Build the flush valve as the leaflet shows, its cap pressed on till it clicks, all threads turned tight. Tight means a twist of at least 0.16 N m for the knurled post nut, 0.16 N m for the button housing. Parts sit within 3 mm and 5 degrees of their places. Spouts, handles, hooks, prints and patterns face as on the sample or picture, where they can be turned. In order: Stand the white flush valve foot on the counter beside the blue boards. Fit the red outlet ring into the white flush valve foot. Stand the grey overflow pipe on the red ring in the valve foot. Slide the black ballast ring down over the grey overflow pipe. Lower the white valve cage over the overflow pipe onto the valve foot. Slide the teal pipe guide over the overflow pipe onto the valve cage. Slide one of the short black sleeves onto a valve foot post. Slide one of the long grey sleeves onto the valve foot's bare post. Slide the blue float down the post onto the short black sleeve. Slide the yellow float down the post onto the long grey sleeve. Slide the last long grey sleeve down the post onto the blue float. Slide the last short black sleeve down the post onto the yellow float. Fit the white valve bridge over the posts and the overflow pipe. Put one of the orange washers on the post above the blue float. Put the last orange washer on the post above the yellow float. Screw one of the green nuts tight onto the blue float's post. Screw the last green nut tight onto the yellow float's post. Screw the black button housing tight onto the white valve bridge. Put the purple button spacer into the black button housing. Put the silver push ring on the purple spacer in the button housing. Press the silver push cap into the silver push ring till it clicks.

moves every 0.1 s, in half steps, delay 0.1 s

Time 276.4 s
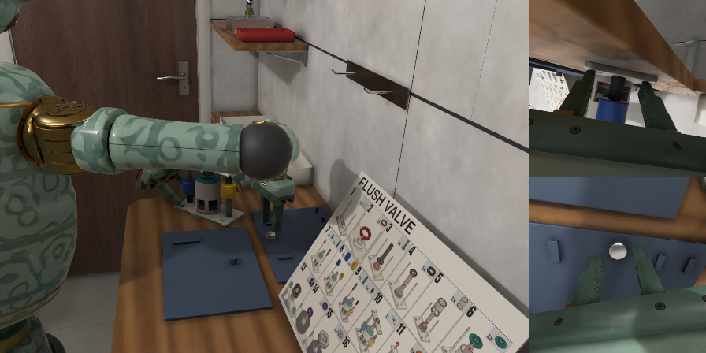C524 R508637490500600501446499584037e502563420 L451644534573551453554501584055e341602547

R501524501
R500528500
R500522500
R501514501
hold
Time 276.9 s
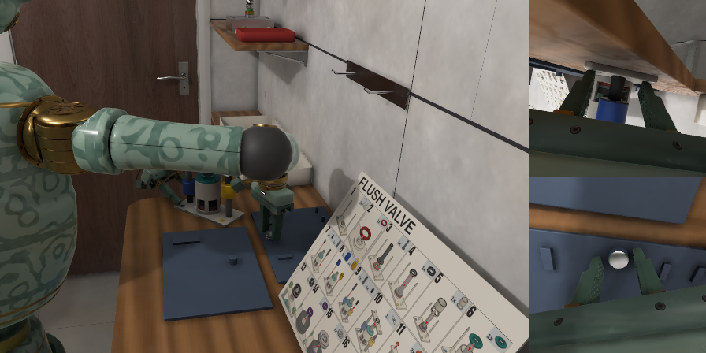C524 R508643490500600501446499584037e502565421 L451644534573551453554501584055e341602547

hold
R501500501500500500473
hold
hold
hold
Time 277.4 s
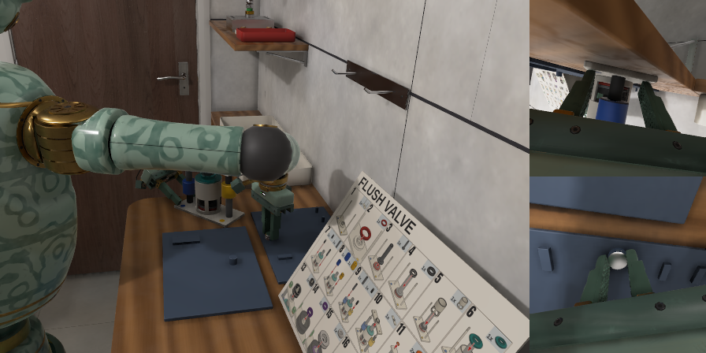C524 R508643490500600501446499584022e502565422 L451644534573551453554501584055e341602547

R500498500
R500488500
R500476503
R497460506
R490446510
R478436521e501476513
